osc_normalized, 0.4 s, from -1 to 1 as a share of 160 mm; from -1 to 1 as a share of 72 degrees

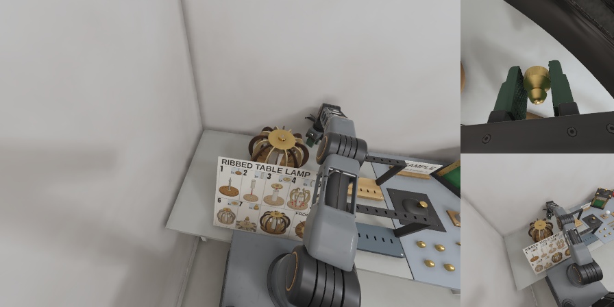R 672 -132 68, 0 0 -100, 69 -73 0, 27. Base. Camera 15 179 737, 61 10 -79, 17 -99 0

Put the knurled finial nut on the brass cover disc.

[-0.211, 0.237, 0.583, -0.001, 0.001, 0.467, 0.56, 0.000, 0.000, 0.000]
